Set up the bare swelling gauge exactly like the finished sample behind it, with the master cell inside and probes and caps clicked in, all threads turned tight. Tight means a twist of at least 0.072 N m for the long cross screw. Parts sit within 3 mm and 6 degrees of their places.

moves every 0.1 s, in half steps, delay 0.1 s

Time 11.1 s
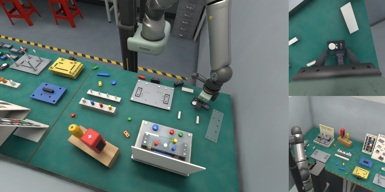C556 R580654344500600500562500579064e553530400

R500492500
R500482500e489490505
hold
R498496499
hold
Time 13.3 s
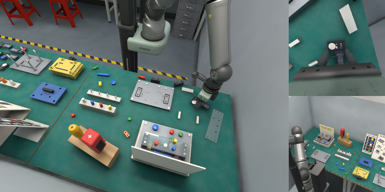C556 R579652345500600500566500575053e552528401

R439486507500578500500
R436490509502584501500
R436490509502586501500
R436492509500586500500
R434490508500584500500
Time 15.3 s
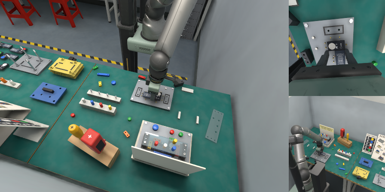C556 R520648353500600500473500404053e548522407

R500500500
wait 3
R502506501
R502510501
R502514501
R500512500
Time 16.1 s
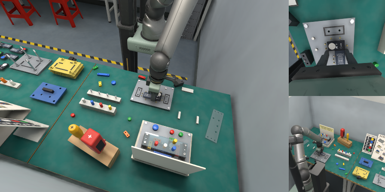C556 R520649353500600500473500404053e548522406

R500508500
hold
hold
R500502500500500500510
R500502500500500500504
R500500500
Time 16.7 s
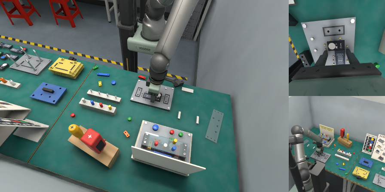C556 R520650353500600500473500404063e548523405

R498500499500500500503
hold
R500500500
hold
R500500500500500500463
R496486502
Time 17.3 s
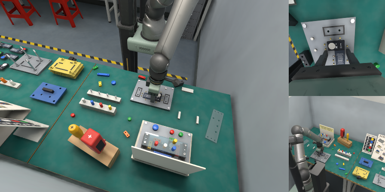C556 R520650353500600500473500404061e548523405

R488466507
R462462520500498500500
R429474536500494500500
R406488550500492500500
R397498556500492500500
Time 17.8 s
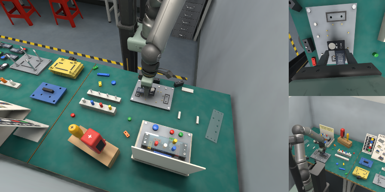C556 R509644359500600500476500403053e543518409

R395504554500492500500
R395506554502492501500
R395504554502494501500
R397504556500494500500
R396506557500492500500
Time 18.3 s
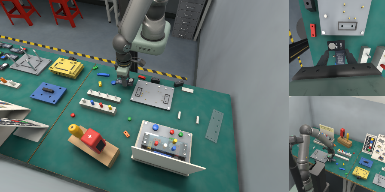C556 R480644374500600500483500402053e525515410

R396506557499492502500
R398506554499492502500
R399504552502492501500
R421510541502494501500
R454520525
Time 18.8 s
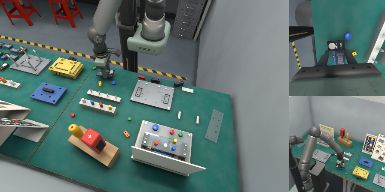C556 R452646389500600500490500400053e506516410

R480520511
R492510502500500500500
hold
hold
R502500501
hold
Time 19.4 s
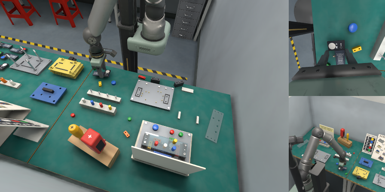C556 R448649391500600500491500400053e500518409

hold
R504498498
R520494489
R542490478500502500500
R569488462500506500500
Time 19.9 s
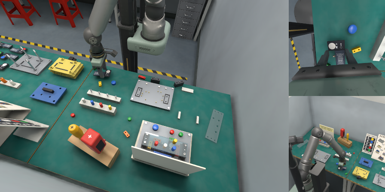C556 R450649390500600500491500400053e501518409

R590488453500508500500
R601488448500508500500
R603488444500508500500
R603488444500508500500
R605488446500506500500
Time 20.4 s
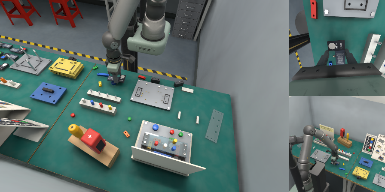C556 R474645378500600500484500401053e520515409

R605486446498506499500
R603486444498508499500
R603488444500508500500
R602490446501508498500
R594502450498506499500
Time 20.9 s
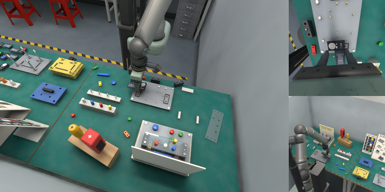C556 R503642362499600500477500403053e539516411

R580516458498504499500
R550528473500504500500
R520534489
R504524498
hold
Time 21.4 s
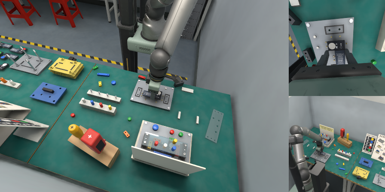C556 R520647353500600500473500404053e549522407

hold
hold
R500500500
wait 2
R500504500
R500510500
R500512500
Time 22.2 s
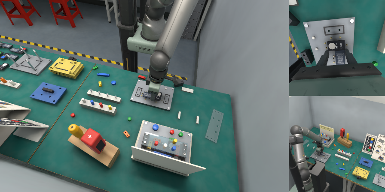C556 R520649353500600500473500404053e549522406

R500510500
hold
R501502498
hold
R500500500
R500500500500500500510
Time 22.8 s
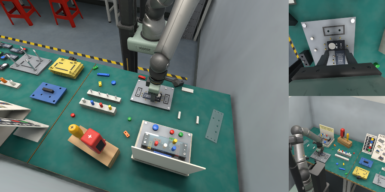C556 R520650353500600500473500404053e549523405

R500500500500500500507
R499496502
R495478504
R484462509500498500464
R450468527500496500500
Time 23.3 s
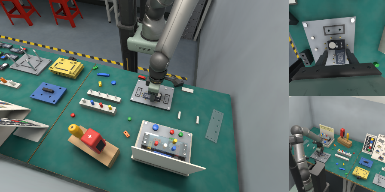C556 R520648353500600500473500404060e549522406

R415484544500494500500
R399496552500492500500e431478506
R395502554500492500500
R395504554500494500500
R395504554500494500500
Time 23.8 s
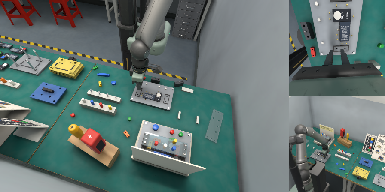C556 R498644365500600500479500402024e535516410

R397504556502492501500
R395504554502492501500
R395504554500492500500
R395504554500492500500
R398504554502492501500
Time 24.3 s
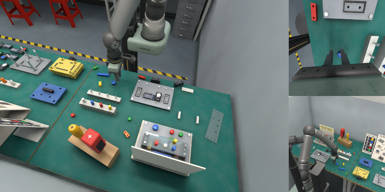C556 R469645380500600500486500401024e516515410

R406506550502494501500
R435514535500496500500
R465522520
R486516507
hold
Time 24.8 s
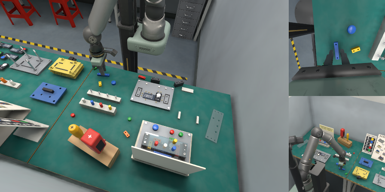C556 R449649391501600500491500400024e500518409

hold
hold
hold
R500514500
R500526500
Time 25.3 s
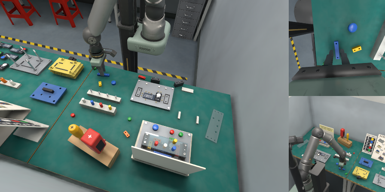C556 R448649391500600500491500400024e500518409

R500520500
R500506500
hold
hold
R500500500500500500476
hold
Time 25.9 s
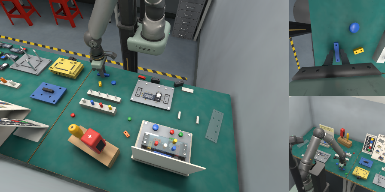C556 R448653391500600500491500400024e498520407

hold
hold
R505490496
R511470491
R535462478500502500500
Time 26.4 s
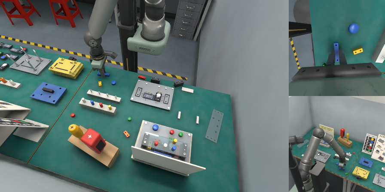C556 R449651391500600500491500400013e498520408

R566472456500506500500
R588484439500508500500
R596492434500508500500
R597494436500508500500
R600494435500508500500
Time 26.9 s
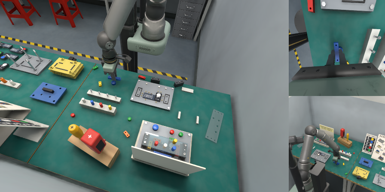C556 R469645377500600500485500401013e515516408

R598496434500506500500
R597496433500506500500
R598496434498508499500
R598494434498508499500
R597494436500508500500
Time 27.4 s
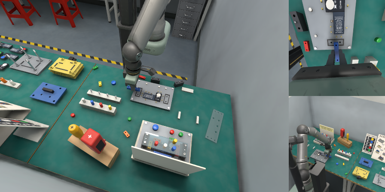C556 R496644358500600500478500403013e534518406

R594496436500508500500
R575504450
R546518468498502499500
R522520486498502499500
R506510495
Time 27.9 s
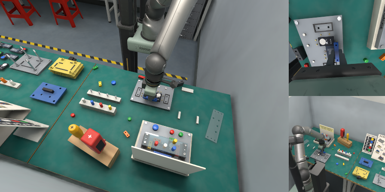C556 R516646345500600500473500404013e547524403

hold
hold
R500500500
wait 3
R500504500
R502510501
R502512501
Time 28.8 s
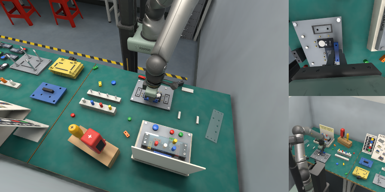C556 R516647345500600500473500404013e548525402

R500510500
R500506500
hold
hold
R500500500500500500510
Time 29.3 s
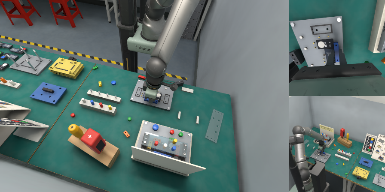C556 R516649345500600500473500404013e548526401

R500500500500500500507
hold
hold
R500498500
R497480501500498500500
R487464505500490500504
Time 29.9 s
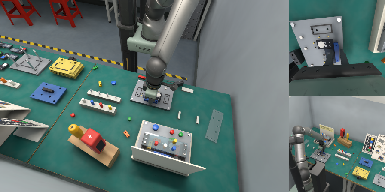C556 R516649345500600500473500404020e548526402

R453468519500466500500
R420486532500440500500
R403498540501428498500
R397502541500424500500
R396506543500422500500
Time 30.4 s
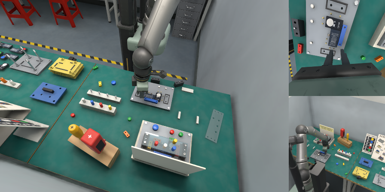C556 R501643351500600500512500401024e535520405

R396506543502422501500
R397506541502422501500
R397506541500422500500
R396506543500422500500
R399506542500422500500
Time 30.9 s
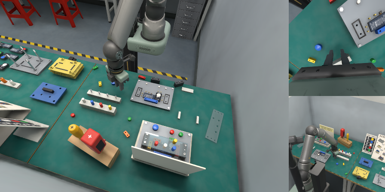C556 R472645363500600500576500435024e511517407

R403506540500426500500
R409508537499432502500
R436516527499452502500
R467522514500474500500
R488514504
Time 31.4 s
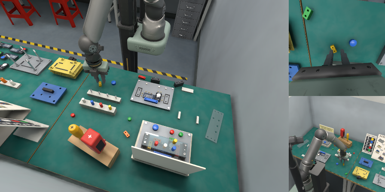C556 R448647373500600500600500493024e491519412

R497504501
hold
hold
hold
R500500500500484500500
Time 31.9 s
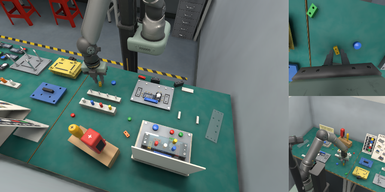C556 R446649374500600500600500497024e489520411

R498500499500470500500
R497500501500468500500
R500500500500472500500
R500500500500484500500
R500500500500494500500
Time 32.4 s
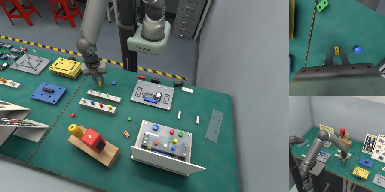C556 R446649374500600500598500521024e488520413

hold
hold
hold
R500514500
R500526500
R500520500
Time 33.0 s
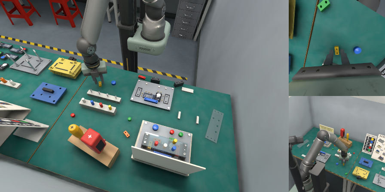C556 R446650374500600500598500522024e487521412

hold
hold
hold
R500500500500498500476
hold
hold
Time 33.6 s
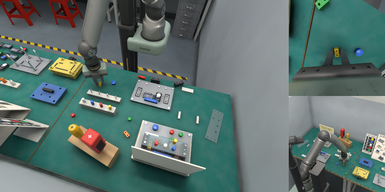C556 R446653374500600500597500523019e486522411

hold
R500498500
R507482497500502500500
R522468493500506500500
R553468483500514500500
R581476473500520500500
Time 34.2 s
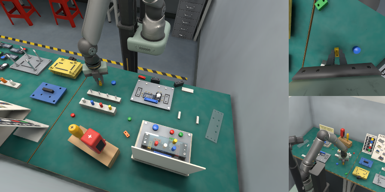C556 R448649373500600500598500521013e489520413

R598484470502524501500
R602488468500526500500
R603490466500526500500e558488496
R605490467500524500500
R605490467500524500500
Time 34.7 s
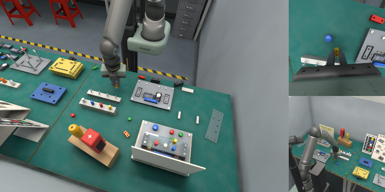C556 R474645365500600500600500498013e506515411

R603490466500526500500
R597494467499524497500
R587500472499522497500
R558516482500514500500
R527526492500506500500
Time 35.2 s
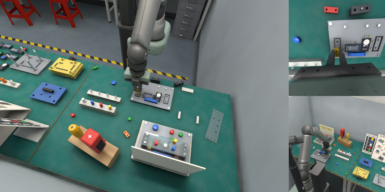C556 R501643356500600500597500475013e522514410

R507518497
R500506500
hold
hold
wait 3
R502506501
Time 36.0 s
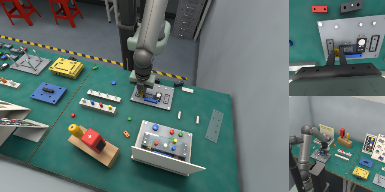C556 R505646355500600500596500473013e524516407

R502510501
R500512500
R500512500
hold
hold
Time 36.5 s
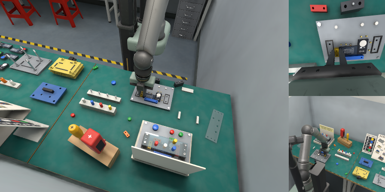C556 R505649355500600500596500473013e523518406

hold
R500500500500500500510
R500500500500500500507
hold
hold
R500488500
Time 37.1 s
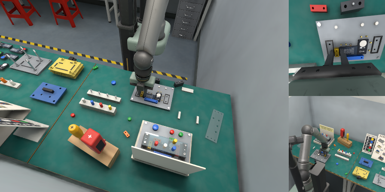C556 R505649355500600500596500473020e523518406

R500468500
R481460514500506500504
R449466536500514500500
R423482552500520500500
R413498560500522500500
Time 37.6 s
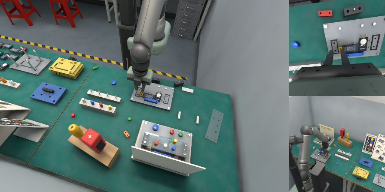C556 R500642359500600500595500468024e522513412

R410506562500522500500
R407508565500522500500
R407508565502524501500
R408508563502524501500
R408508563500524500500
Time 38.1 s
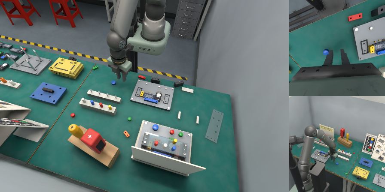C556 R475643376500600500586500448024e510511416

R407508565500524500500
R410508565500522500500
R410508565500524500500
R408508563502524501500
R413508560502522501500
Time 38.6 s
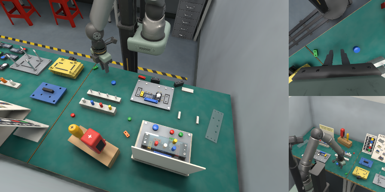C556 R450645394500600500572499430024e496513419

R431512548500516500500
R458520530499510502500
R482520512
R493510503502502501500
hold
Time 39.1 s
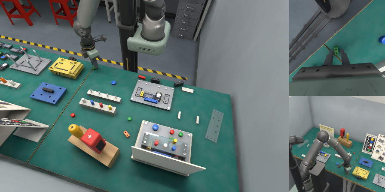C556 R434649405500600500562500422024e485517419

R500500500500500500500
R502500501
hold
hold
hold
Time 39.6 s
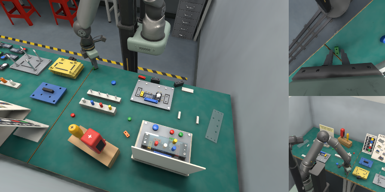C556 R434649405500600500562500421024e485517419

R500514500500496500500
R500526500500492500500
R500520500500494500500
hold
R500500500
